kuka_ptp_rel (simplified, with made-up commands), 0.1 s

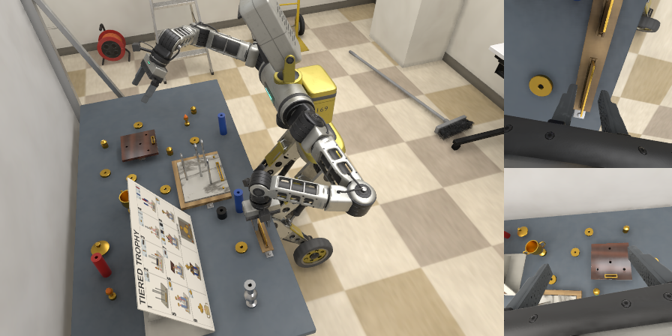R joints 108 31 -75 92 -107 86 49, 562 -97 320, 67 13 -73, 20 -98 0, 110. L joints 124 107 -118 129 -94 100 -65, 265 410 63, 0 0 -100, -100 -1 0, 32. Torso joints 277. Base. Camera 451 1104 1106, -16 -67 -73, -96 27 -4

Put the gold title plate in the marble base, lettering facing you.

L: PTP_REL {A1 -0.44, A2 0.18, A3 -0.37, A4 0.22, A5 -0.73, A6 -0.69, A7 -0.02}
